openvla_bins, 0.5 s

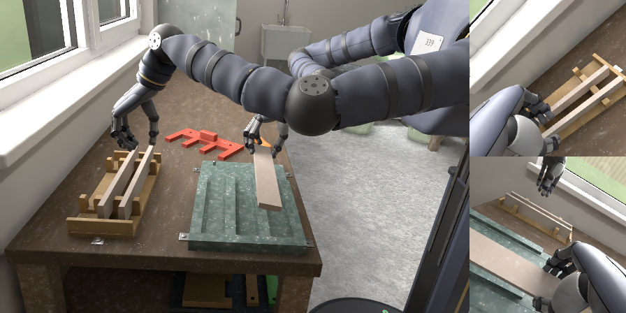R 71 -15 943, -24 95 22, -97 -22 -11, 39, tips 16 19 124, 20 73 126, 4 73 125, -13 73 122, -26 53 107. L -202 -35 818, 15 90 42, 99 -11 -11, 25, tips 15 -27 124, 21 -67 125, 4 -67 125, -12 -67 122, -28 -70 109. Base. Camera 1325, 6 -90 -42

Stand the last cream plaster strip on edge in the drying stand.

87 115 115 129 99 195 64 128 128 128 128 128 128 128 128 128 128 128 128 128 128 128 198 105 103 125 133 91 65 128 128 128 128 128 128 128 128 128 128 128 128 128 128 128 128 128 128
